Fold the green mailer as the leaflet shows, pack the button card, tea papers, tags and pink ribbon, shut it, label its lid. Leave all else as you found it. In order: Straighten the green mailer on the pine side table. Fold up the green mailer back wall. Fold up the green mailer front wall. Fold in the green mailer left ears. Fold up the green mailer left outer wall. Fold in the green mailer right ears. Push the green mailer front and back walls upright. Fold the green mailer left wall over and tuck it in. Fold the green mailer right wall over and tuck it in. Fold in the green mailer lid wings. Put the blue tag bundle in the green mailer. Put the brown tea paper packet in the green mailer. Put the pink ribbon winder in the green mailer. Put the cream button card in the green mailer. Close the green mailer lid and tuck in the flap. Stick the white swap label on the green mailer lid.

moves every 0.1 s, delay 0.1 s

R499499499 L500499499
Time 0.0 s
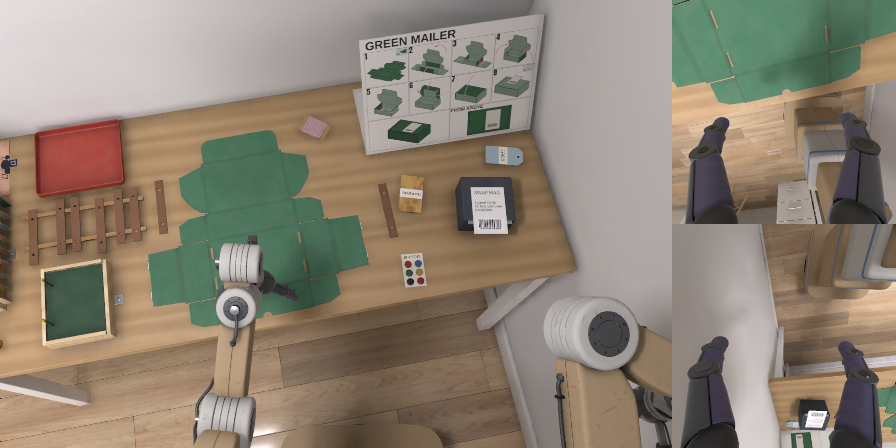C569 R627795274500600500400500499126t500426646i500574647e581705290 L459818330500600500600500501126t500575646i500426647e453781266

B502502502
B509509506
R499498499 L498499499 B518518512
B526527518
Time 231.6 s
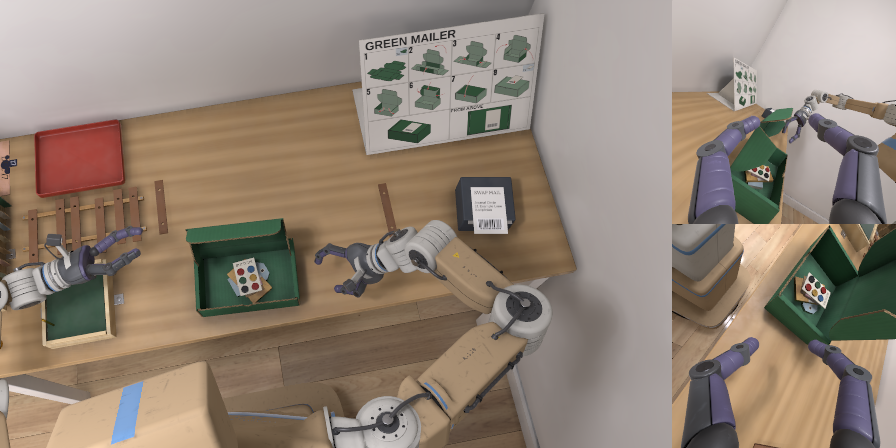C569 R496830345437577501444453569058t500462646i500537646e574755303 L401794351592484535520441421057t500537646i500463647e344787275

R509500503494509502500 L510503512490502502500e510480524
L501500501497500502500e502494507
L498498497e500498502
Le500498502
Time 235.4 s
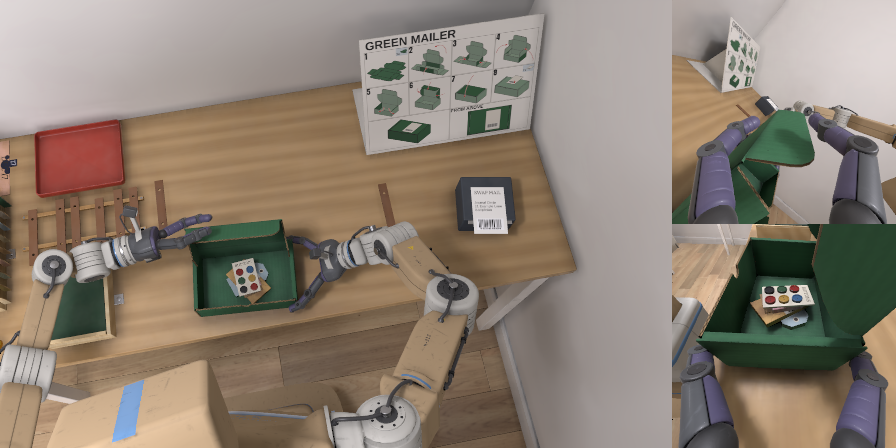C569 R473849352417555490488500599126t500418641i500579643e550776314 L434799362595495531517425436057t500537646i500463647e362786287

R501497498
R501497498
R501497499
R501497499 L500498496501500500500
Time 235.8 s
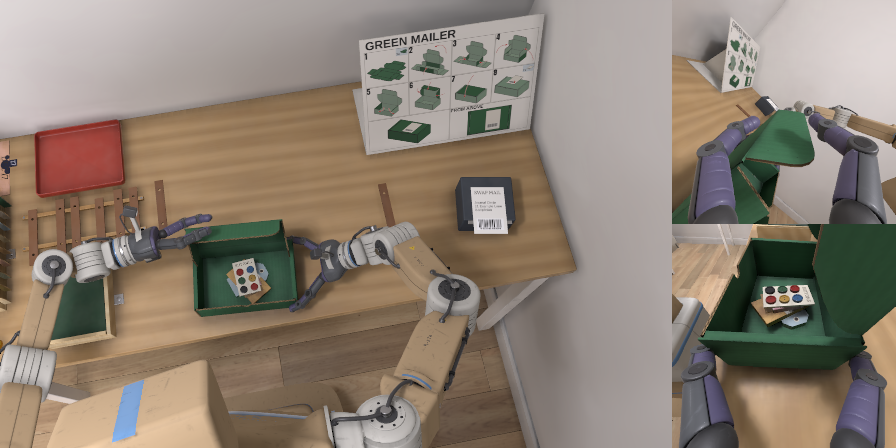C569 R473849352417555490488500599126t500419642i500579643e551776314 L434799362595495531517425436057t500537646i500463647e362786287

R501497499 L501502490502501501500
L501506484503501502500
L501507481506503504500
L501508481508504506500
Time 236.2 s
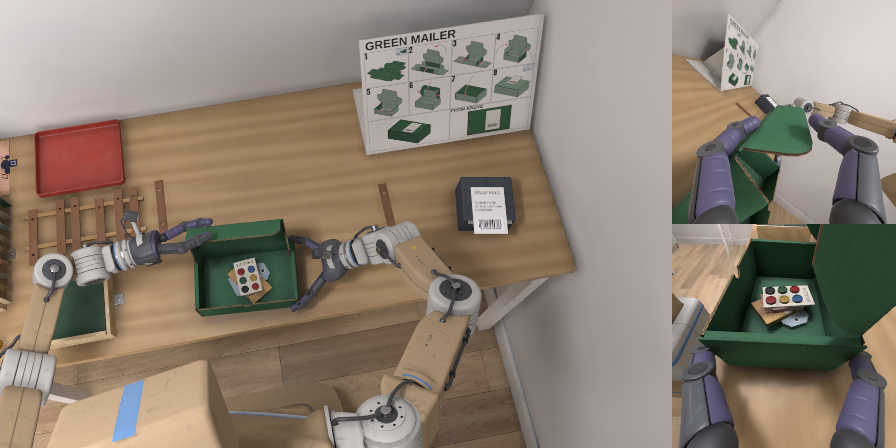C569 R474848352417555490488500599126t500419642i500579643e551775314 L434800359595495531517427434057t500537646i500463647e362789284

R500498499 L501508482509505508500
L501508483510505509500
L501510485510505509500
L500512488510504509500
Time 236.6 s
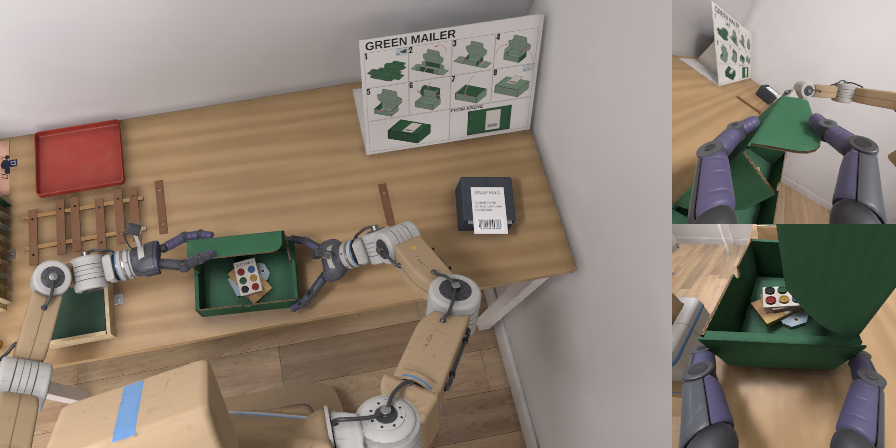C569 R474848352417555490488500599126t500419642i500579643e551775314 L435804352597502524520438424058t500538646i500463647e359790282

Rt500505502i500491503 L500514492510504508500
Rt500507503i500489504 L500517495509504508500
Rt500508504i500488505 L500518498508504508500
Rt500509504i500488505 L500517500508504509500
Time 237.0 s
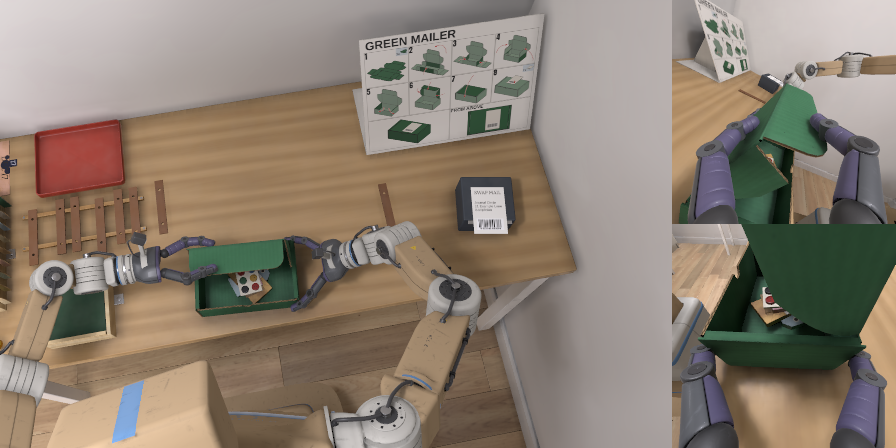C569 R474848352417555490488500599126t500419642i500577644e551775314 L435811349598510520522452415060t500539646i500463647e358788283

Rt500510504i500486505 L499517500509504510500t500496500
Rt500511504i500485505 L499516499511504511500
Rt500511504i500483506 L501514495513505511500t500495500
Rt500512504i500482506 L501511492514505512500t500495500
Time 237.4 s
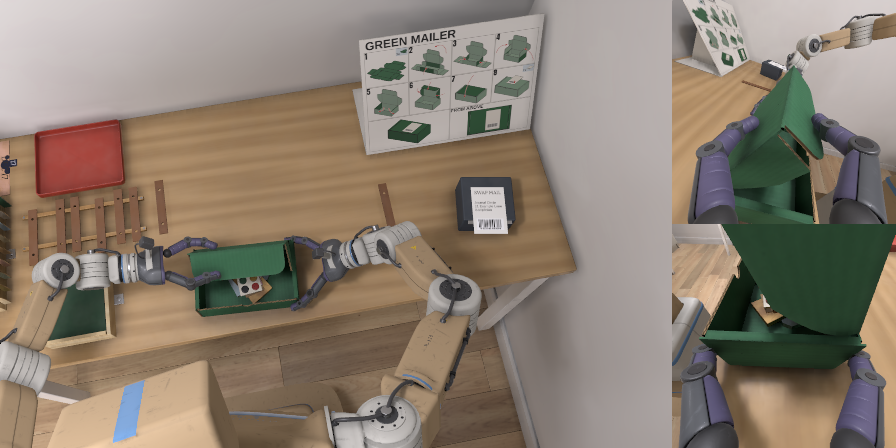C569 R474848352417555490488500599126t500421643i500577644e551775314 L435818349597518516522464409062t500540646i500462647e359784287

Rt500512505i500480507 L502509490515505512500t500495500
Rt500513505i500478507 L502509489515504512500t500495500
Rt500514505i500477507 L502509489515503512500
Rt500515505i500475507 L502509490515503512500e490504491
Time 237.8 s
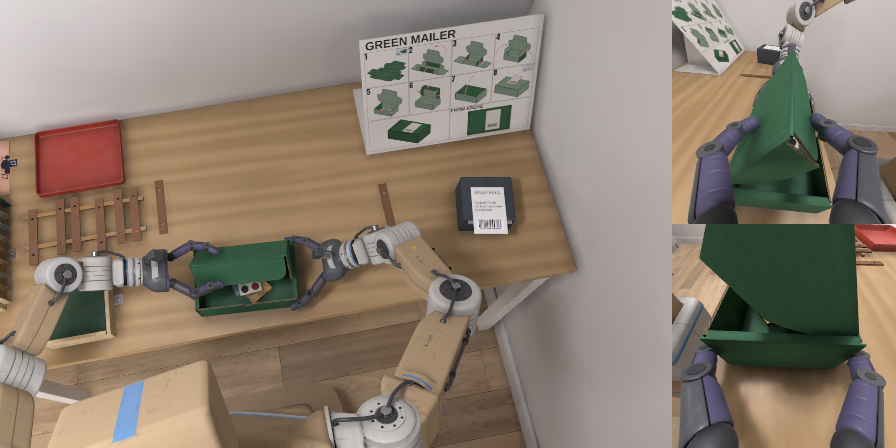C569 R474848352417555490488500599126t500421643i500577644e551775314 L436823346594532514518490402059t500538646i500463647e356785285

Rt500516506i500474507 L502510491516503512500
R499498498500500500500t500517506i500472508 L502512491516502512500t500496499
Rt500518506i500471507 L502513491515501511500
Rt500519506i500469507 L502513491514501509500t500496499i500502500
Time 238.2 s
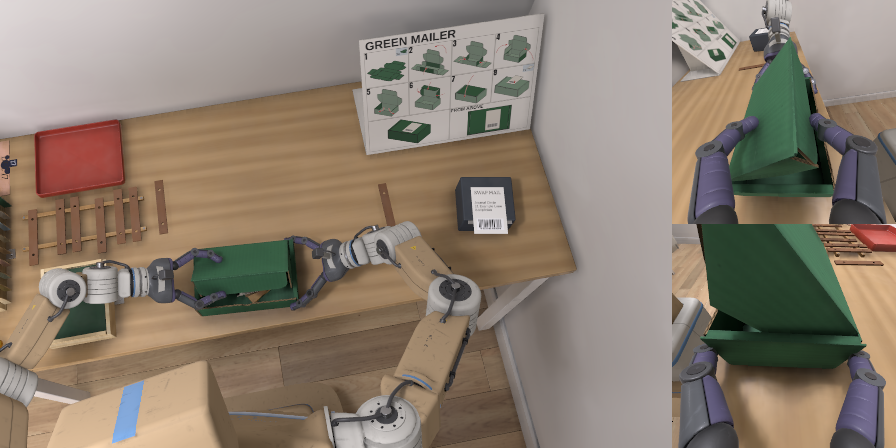C569 R474848352417554490488500599126t500422643i500576644e551775314 L437828343588543519514514402059t500538646i500462647e352788280

Rt500520506i500468507 L501512492505501503500
Rt500521507i500467508 L501511493496500498500i500503500
L500508495494500497500i500505500
Rt500519506i500470508
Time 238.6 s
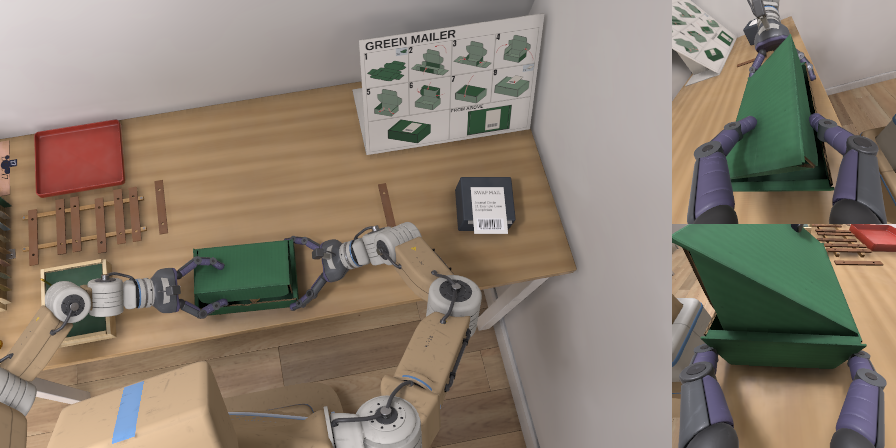C569 R474848352417554491489500599126t500422643i500576644e551776314 L437833340586547522512524404061t500538646i500460646e351791276

Rt500517506i500471508 L500501499i500506500
Ri500472508 Li500507500
Rt500516505i500473507 L501500499t500497499i500505500
L504500496495499503500
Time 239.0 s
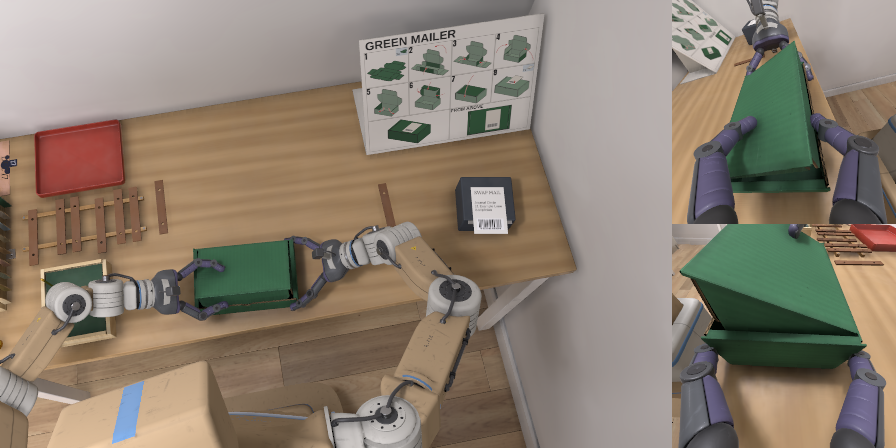C569 R474848352417554490489500599126t500422643i500576644e551775314 L437834339586546521512522403062t500538646i500460646e351791276

L508501492492498506500t500497500
L510501489491498507500i500506500
Rt500515506i500475507 L511501488492499506500t500499500
Ri500476507 L511501487495499504500t500503500i500507500
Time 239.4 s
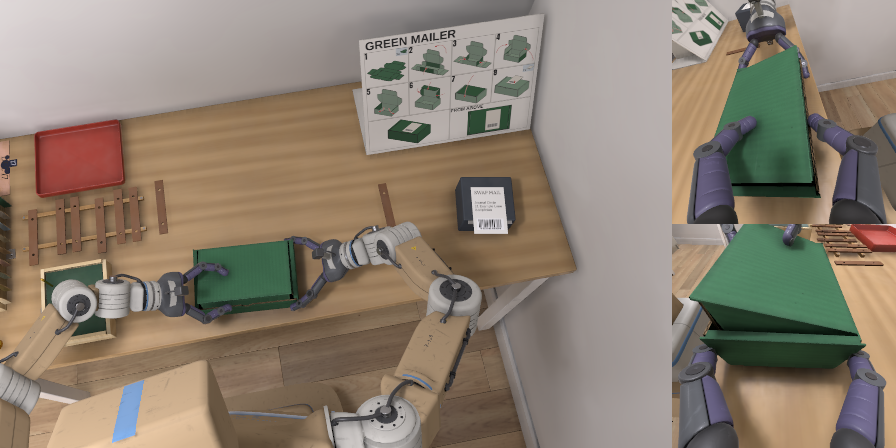C569 R474848352417554490488500599126t500421643i500575644e551775314 L440835336582554519513514402060t500536646i500460646e352791277

L510503487
Rt500519506i500472507 L509504486i500506500
Rt500522507i500468508 L508504486
L506505489499500500500
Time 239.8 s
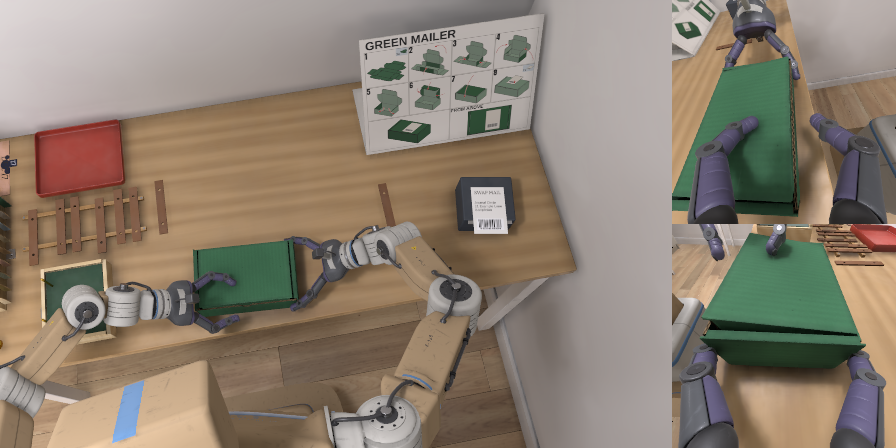C569 R474848351417554490488500599126t500421643i500575644e551775314 L444837332580557518513513402061t500539646i500462647e354793276

Ri500467508 L504507492
L502507494
L501506495
L500504496
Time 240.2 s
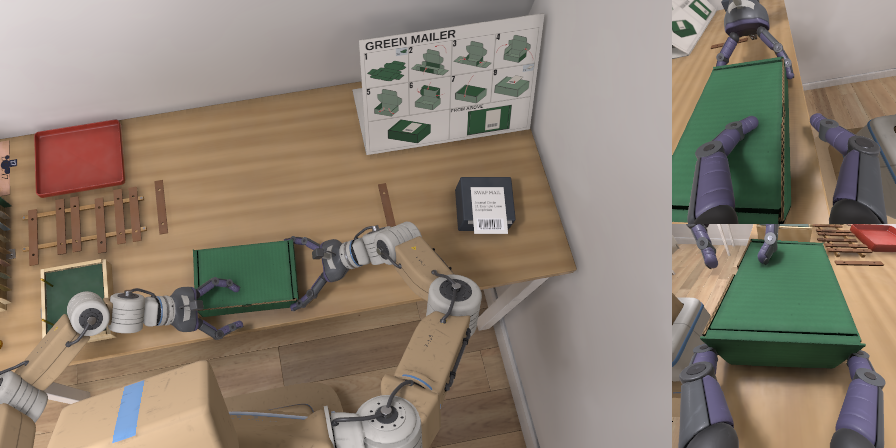C569 R474848352417554490488500599126t500421643i500575645e551775314 L445839330580557518513513402061t500539646i500461647e355794274

hold
hold
R497499499t500516506i500476507 L500493500i500505500
R495500499t500505502i500492503 L500483503500499501500
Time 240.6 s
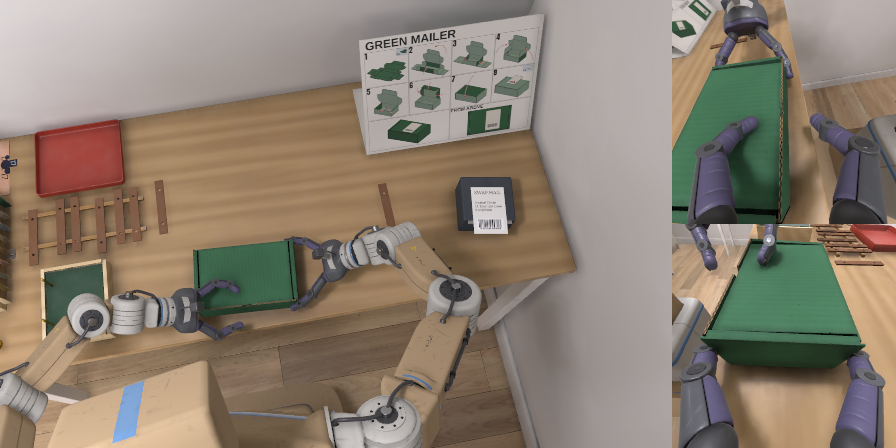C569 R474848352417554490488500599126t500421643i500575645e551775314 L445839329580557518513513402061t500539646i500461647e355795274

R495501498t500499499i500501500 L503473513505498503500i500502500
R499501498t500497498i500502500 L505469522509497506500i500497500
R517496500t500496497i500504499 L507466529513497508500i500496500
R536489503t500485489i500515490 L508465532515496509500
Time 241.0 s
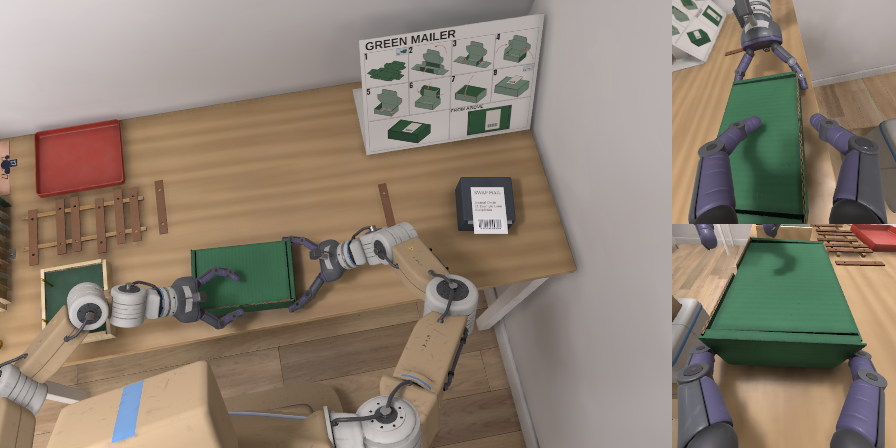C569 R473849352417554490488500599126t500418641i500579643e550776314 L447829336576560525515522404059t500539646i500464647e355792278

R545479505t500490493i500513491 L508462531516495510500i500498500e510480524
R544472504501501499500t500496497i500508494 L508460531516495510500
R543472503505503497500t500502502 L508457529516495510500
R543476502510506495500i500499500 L507458526515496509500
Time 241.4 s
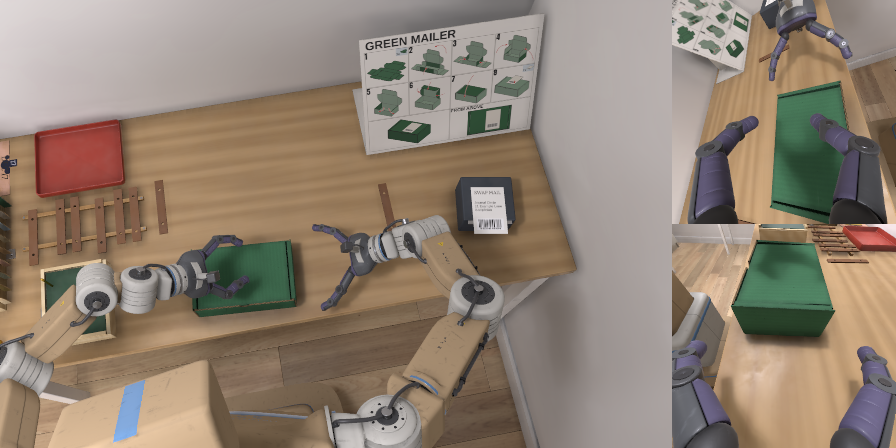C569 R491841354417556492490499599126t500408634i500591636e559770312 L450815350566562543516545412061t500539646i500462647e359785287

R545484500515509493500 L504472515510497506500
R547488500519512491500e542478459 L500488505
R545492500521513490500
R543493500521514489500
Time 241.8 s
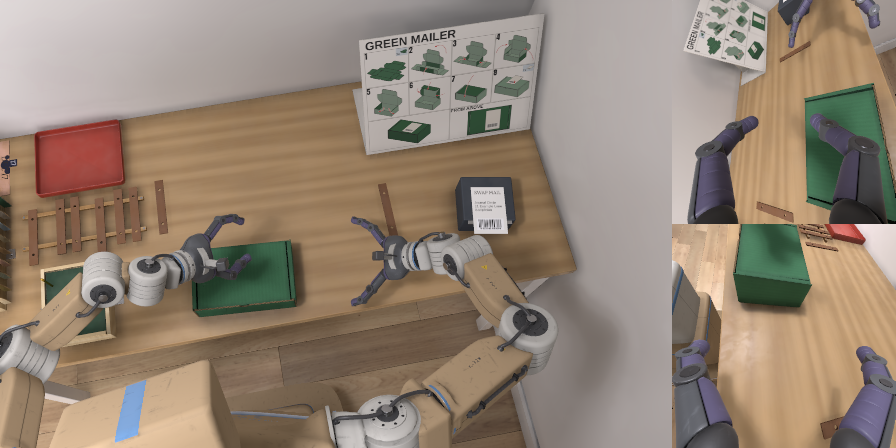C569 R509836355423563513500480598126t500409636i500590636e577761297 L452805356560561552515556418061t500539646i500462647e364779292

R543495500521514489500
R543495500522513490500
R543495500522513490500
R543495500522513490500
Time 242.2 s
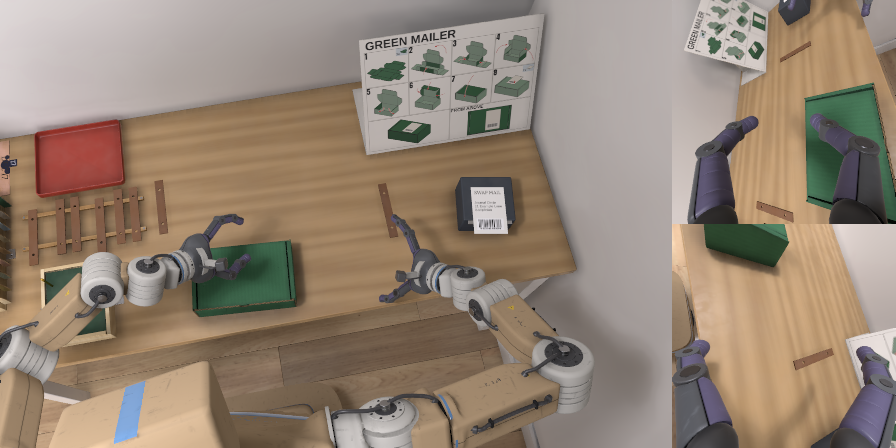C569 R530834356442564550514447584126t500410636i500590636e587752282 L451805356560561552515556418061t500539646i500462647e363779292

R544495501522514489500
R543496501522514489500
R543496501522514489500
R543496501522514490500
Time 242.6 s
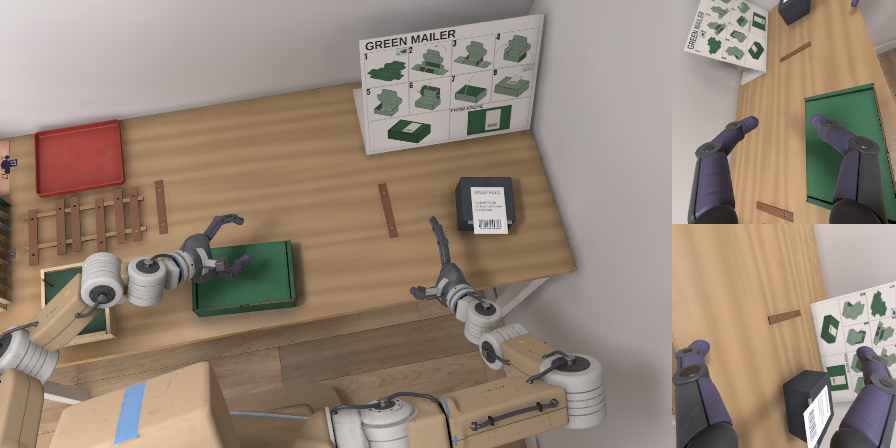C569 R549832357464553577517423561126t500410636i500590636e589748276 L451805356560561552515556418061t500539646i500462647e363779292

R543496501523514490500
R543496501523514489500
R543496502523514489500
R542496502522514489500
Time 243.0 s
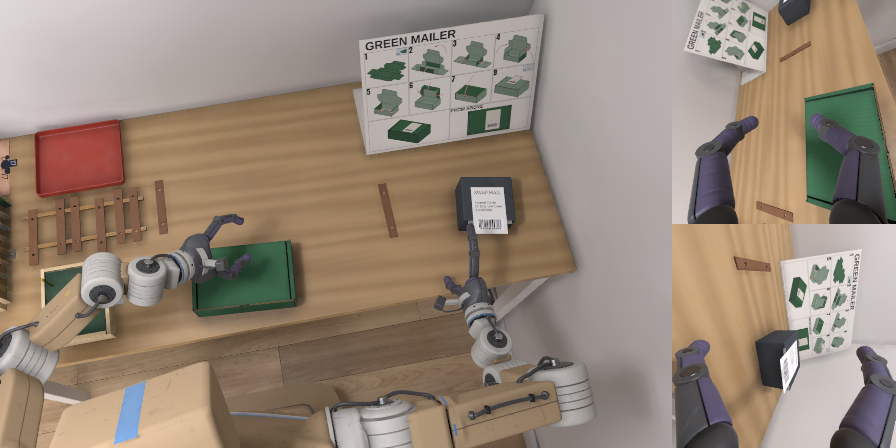C569 R568830358487531594512406532126t500410636i500590636e587757276 L451805356560561552515556418061t500539646i500462647e363779292

R541497502523514489500
R538496502522514490500
R524497501514509494500
R509498500506505497500e491517495
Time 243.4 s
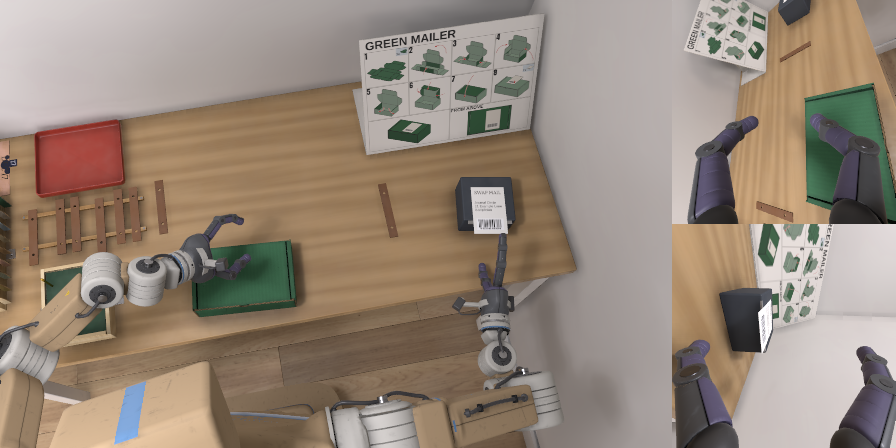C569 R585829359507502600501400502126t500410636i500590636e581775275 L451805356560561552515556418061t500539646i500462647e363779292

hold
hold
hold
hold
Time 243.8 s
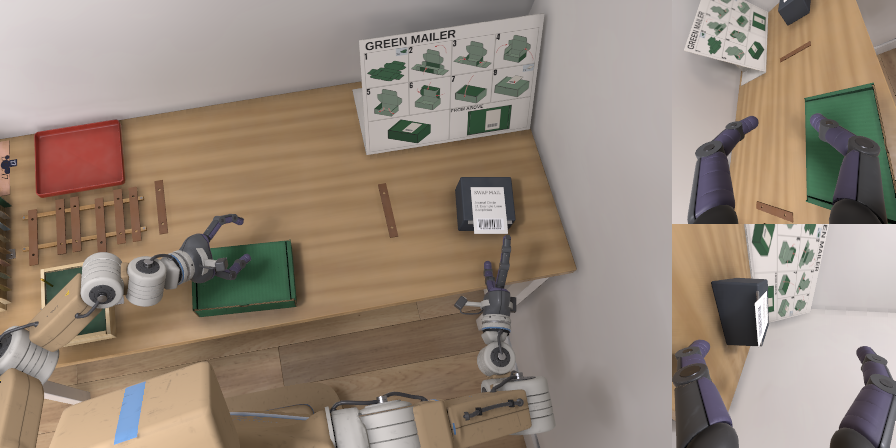C569 R587829359509500600500400500126t500410636i500590636e579779273 L451805356560561552515556418061t500539646i500462647e363779292

hold
L500499499
hold
L499499499
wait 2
Rt500505504i500488509
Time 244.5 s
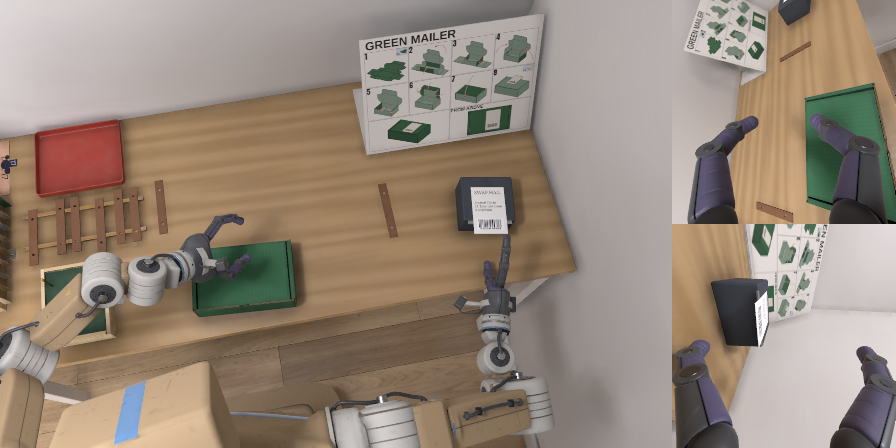C569 R586829359509500600500400500126t500410636i500590636e579779273 L452806356560561552515556418061t500539646i500462647e363779292

Rt500518510i500473511
Rt500509506i500471511
Rt500516508i500470508
Rt500519508i500470504
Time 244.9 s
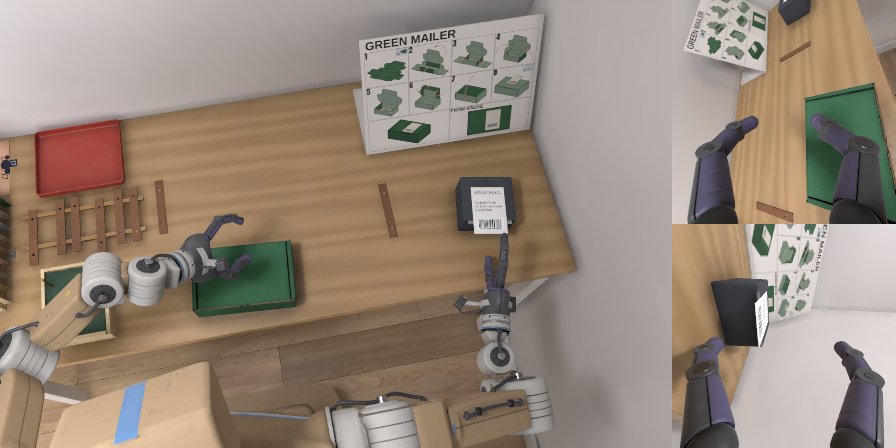C569 R586829359509500600500400500126t500422643i500564647e579779273 L452806356560561552515556418061t500539646i500462647e363779292

Rt500520507i500470501
Rt500517505i500474499
Rt500513503i500481497
Rt500511501i500489497
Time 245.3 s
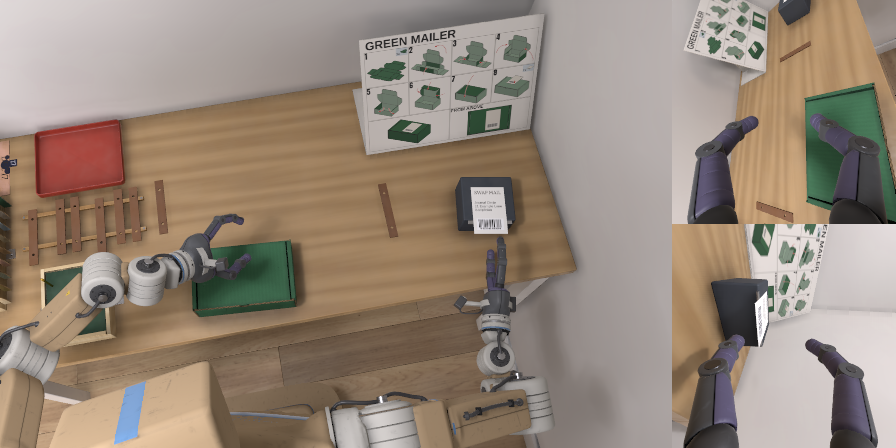C569 R586829359509500600500400500069t500445652i500531649e579779273 L452806356560561552515556418061t500539646i500462647e363779292

hold
Rt500507499
Rt500509499
Rt500509499
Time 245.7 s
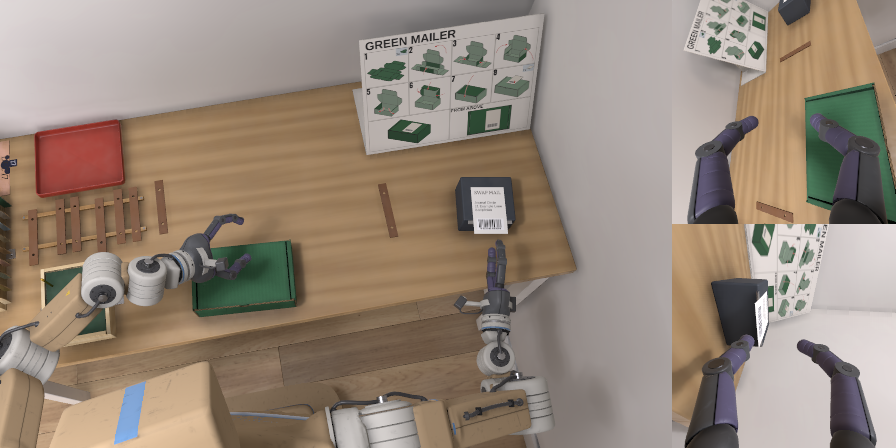C569 R586829359509500600500400500052t500455653i500523647e579779273 L452806356560561552515556418061t500539646i500462647e363779292

Rt500509498
R499498498t500508497
R499497498t500508497
Rt500508497
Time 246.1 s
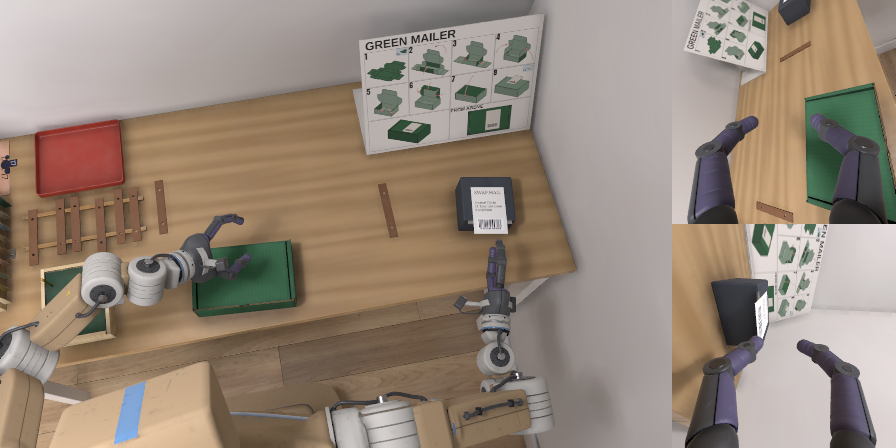C569 R586829359509500600500400500038t500468650i500523647e579779273 L452806356560561552515556418061t500539646i500462647e363779292

Rt500507497
hold
hold
R499511503
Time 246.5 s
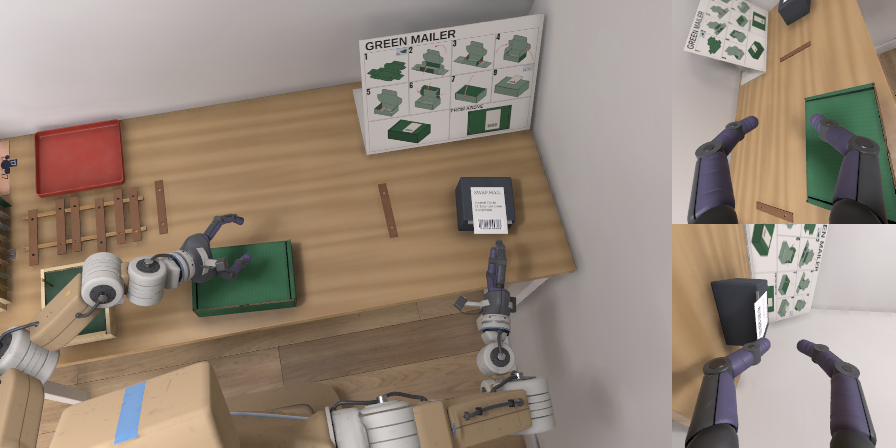C569 R586829359509500600500400500031t500476646i500523647e579779273 L452806356560561552515556418061t500539646i500462647e363779292

R499522507
R499524514
R501517519
R501509514
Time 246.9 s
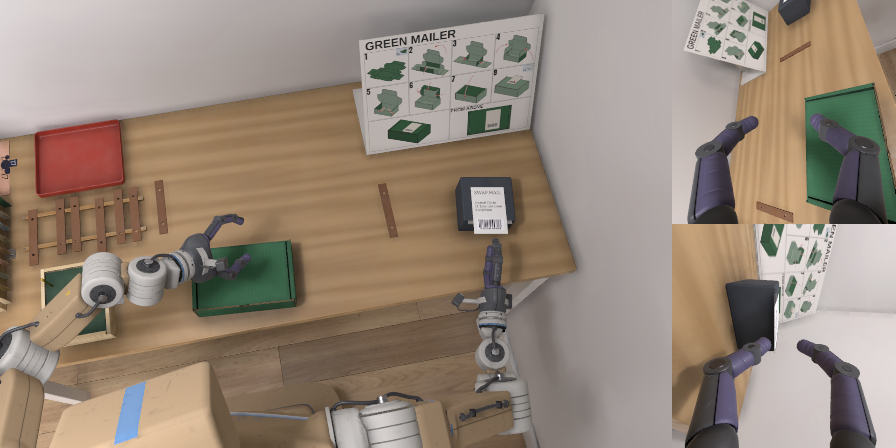C569 R587837363509500600500400500030t500476646i500523647e572788274 L452806356560561552515556418061t500539646i500462647e363779292

hold
hold
hold
R499498505t500505500i500495500
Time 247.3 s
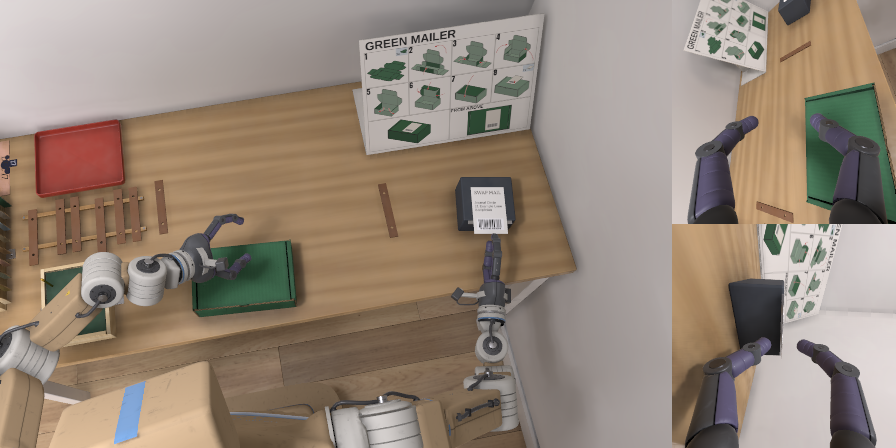C569 R587839366509500600500400500030t500476646i500523647e568792275 L452806356560561552515556418061t500539646i500462647e363779292

R500498512
R500498515t500505500i500495500
R500497513t500505500i500495500
R499498508t500505500i500495500
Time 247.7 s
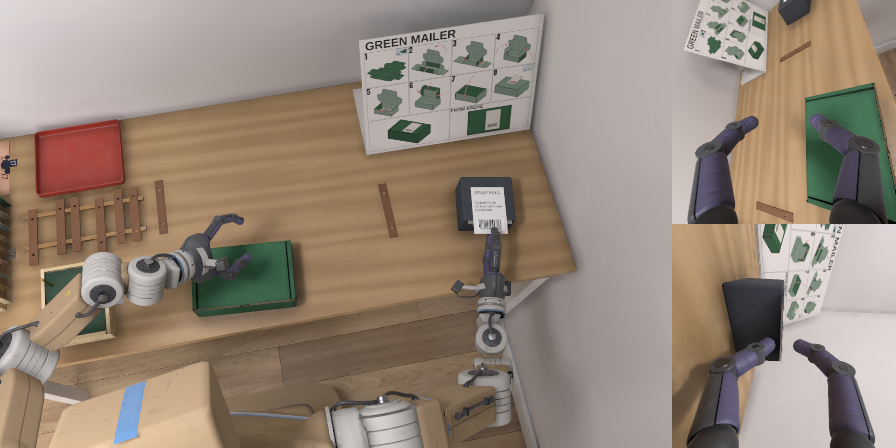C569 R587839371509500600500400500020t500482646i500518647e565793278 L451806356560561552515556418061t500539646i500462647e363779292

Rt500505500i500495500
Rt500505500i500495500
Rt500505500i500495500
Rt500505500i500495500
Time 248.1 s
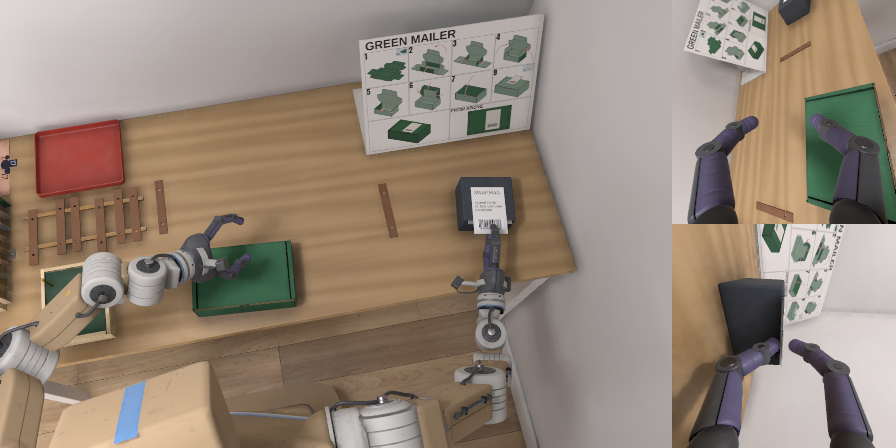C569 R587839373509500600500400500009t500487646i500513647e564794279 L452806356560561552515556418061t500539646i500462647e363779292

Rt500505500i500495500
Rt500505500i500495500
Rt500501499i500498499
Rt500505497i500491496
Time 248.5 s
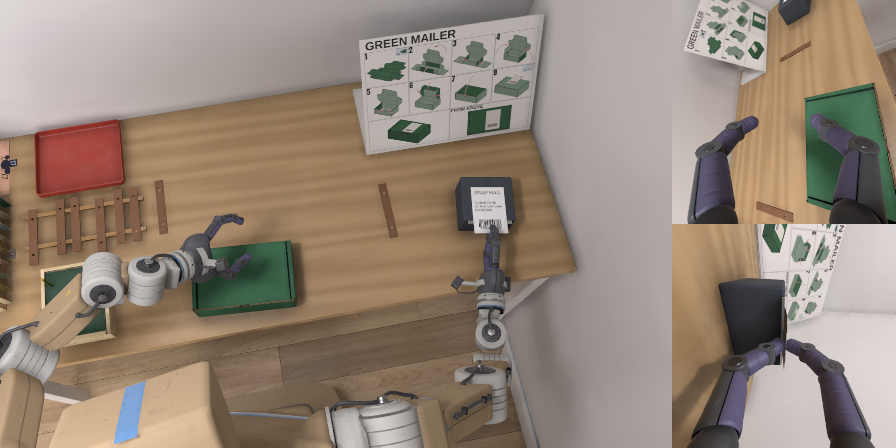C569 R587839372509500600500400500000t500493647i500508647e564794279 L452806356560561552515556418061t500539646i500462647e363779292

R499497498t500510494i500484492 L498499500500499500500
R499496491t500514493i500481490 L493502506500494500500
R499495484i500482491 L487505513500488500500
R500494479 L483506516500485500500
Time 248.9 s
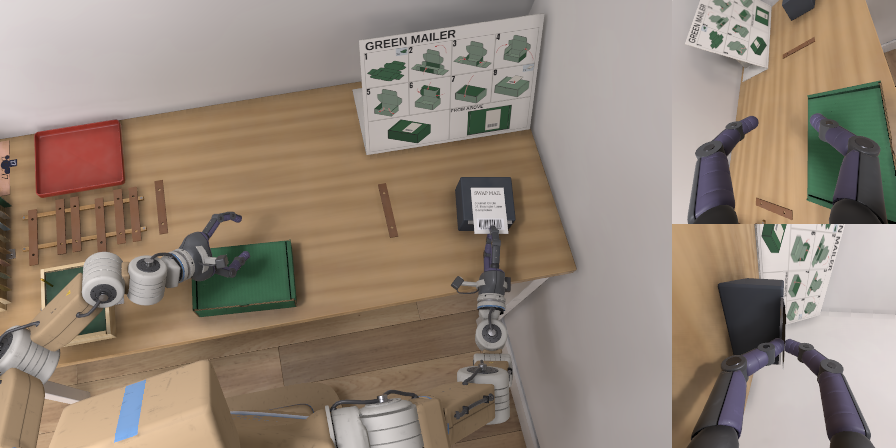C569 R587839371510500600500400500000t500494646i500506646e565793279 L450807359557561555520555419061t500539646i500462647e364779292

R500491481 L483506516501484500500
R499487482t500512494 L484506517501484500500
R499484480 L484507516500485500500
R500480479 L489504509500490500500
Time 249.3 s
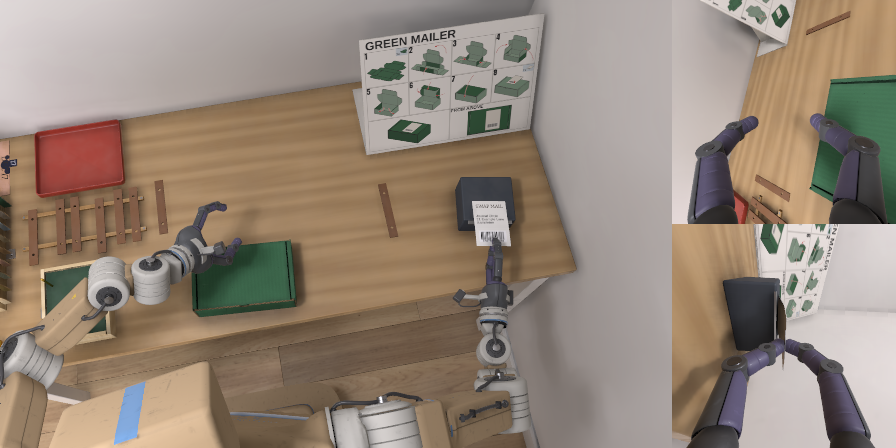C569 R588835363510500600500400500000t500494645i500506646e572788274 L443810366543561567537556425061t500539646i500462647e364781291

R499476480e520476488
R495467483e522470488
R488462487501498500500e520467491
R472470491501496500500e513478493
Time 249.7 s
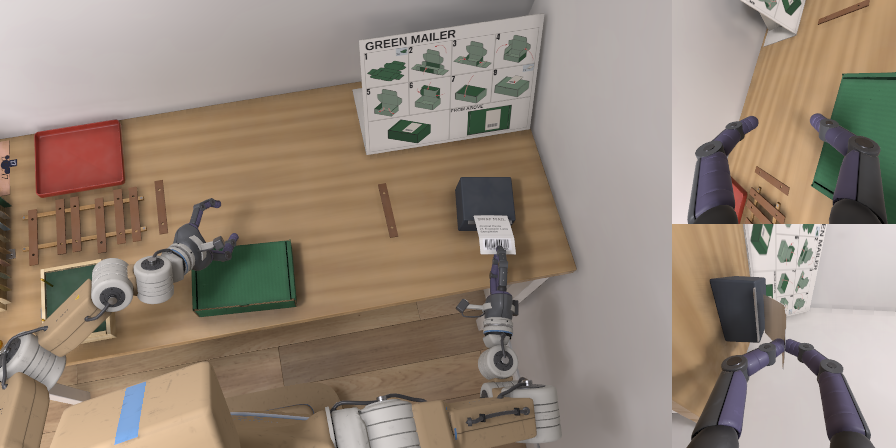C569 R587825356510501600500400501000t500494645i500506646e581777270 L441811368539561569541556428061t500539646i500462647e365782290

R456485494501495500500e503496492
R447495496501495500500e497510489
R444499496500494500500e494516486
R446501496500494500500e491520484
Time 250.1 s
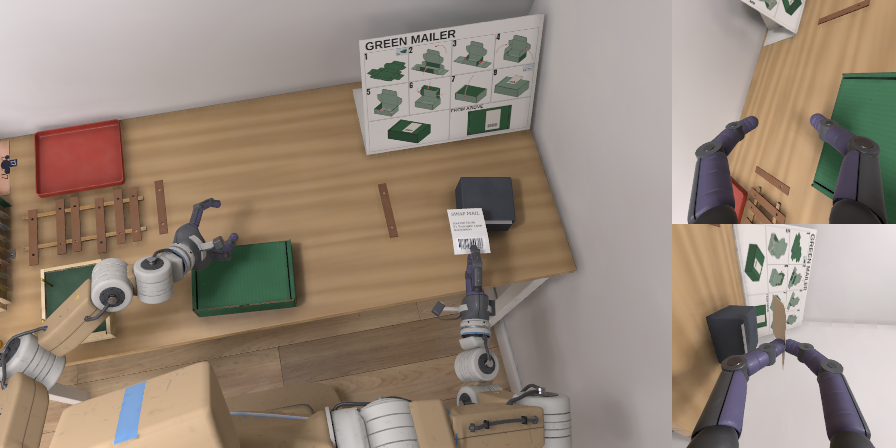C569 R569819354504500600500400500000t500494645i500506646e584773266 L441811368539561569541556428061t500539646i500462647e365782290

R445500496501494500500e489522486
R446501496501494500500
R445501496500493500500
R445501496500493500500
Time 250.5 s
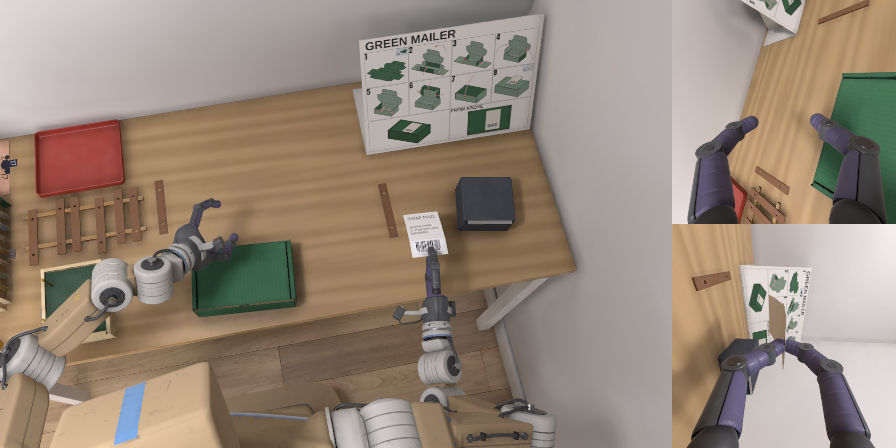C569 R549820354498500600500400500000t500494645i500506646e579782261 L441811368539561569541556428061t500539646i500462647e365782290

R446501496500494500500
R447501496500494500500
R446500496500494500500
R447500496500494500500
